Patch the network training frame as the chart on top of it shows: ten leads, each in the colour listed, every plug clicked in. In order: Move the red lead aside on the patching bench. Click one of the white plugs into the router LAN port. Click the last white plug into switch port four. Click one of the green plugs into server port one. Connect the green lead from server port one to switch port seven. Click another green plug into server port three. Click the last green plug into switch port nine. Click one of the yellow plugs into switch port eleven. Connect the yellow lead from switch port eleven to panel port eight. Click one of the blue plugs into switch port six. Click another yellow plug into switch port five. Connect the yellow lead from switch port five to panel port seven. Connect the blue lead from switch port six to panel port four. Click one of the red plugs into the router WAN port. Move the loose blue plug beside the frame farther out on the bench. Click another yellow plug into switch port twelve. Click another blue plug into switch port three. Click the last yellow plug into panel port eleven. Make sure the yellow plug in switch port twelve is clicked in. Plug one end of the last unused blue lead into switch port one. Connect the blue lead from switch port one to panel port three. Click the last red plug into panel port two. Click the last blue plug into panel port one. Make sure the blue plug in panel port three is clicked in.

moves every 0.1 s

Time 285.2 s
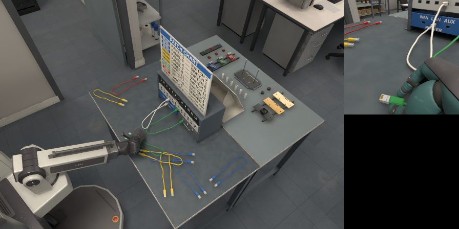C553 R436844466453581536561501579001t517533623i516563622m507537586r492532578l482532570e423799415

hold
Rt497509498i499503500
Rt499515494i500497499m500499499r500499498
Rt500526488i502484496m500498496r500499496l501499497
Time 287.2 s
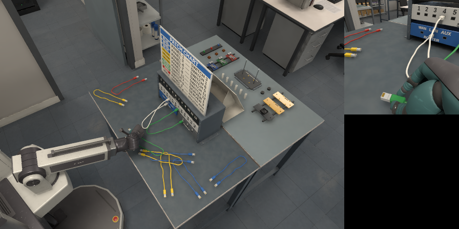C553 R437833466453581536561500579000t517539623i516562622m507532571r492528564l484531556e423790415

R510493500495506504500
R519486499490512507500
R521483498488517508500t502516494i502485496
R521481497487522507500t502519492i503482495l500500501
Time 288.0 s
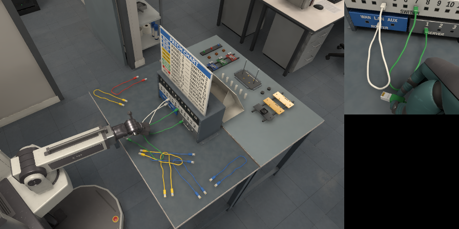C553 R450820463459584535590530532000t517539622i516562622m507532571r492528564l483531556e424771423

R516482495487525502500
R515482495487525502500
R516483495488525501500
R517486496489525499500
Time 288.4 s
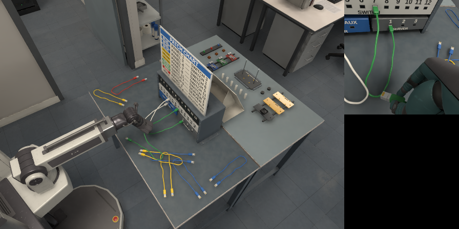C553 R458811460471590533593535486000t518539623i516562622m507532571r492528564l483531556e425761431

R519491497494525495500
R520497498498524490500
R521502499500523486500
R521505500502522483500
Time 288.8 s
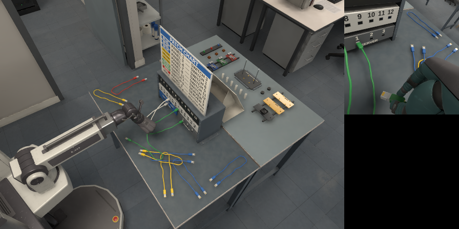C553 R467810460494593536587523456000t518539623i516562622m507532571r492528564l483531556e423760437

R521506500503522482500
R520506500503522483500
R520507501503522483500
R521507501503522483500t502529485
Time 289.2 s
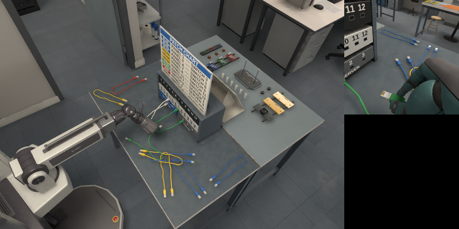C553 R478812459534587536568504427000t518539623i516562622m507532571r492528564l483531556e420768443

R519506501502520484500
R515505502502516487500
R509504501501509493500
Rt501522490i504478492m500500499
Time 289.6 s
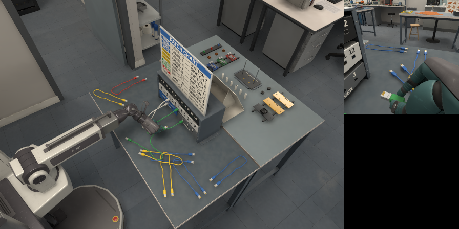C553 R484813460553580530553497415000t518539623i516562622m507532571r492528564l483531556e422775450

Rt500513495i502487496
hold
hold
hold
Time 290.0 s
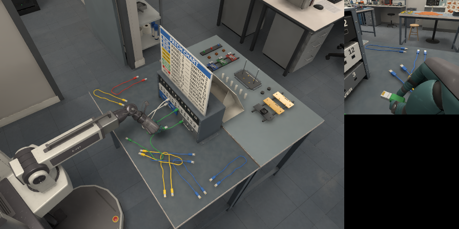C553 R484814459553580530553497415000t518539623i516562622m507532570r492528564l483531556e421776451

B499495500
B496484500
B492471500
R503500497 B490463500
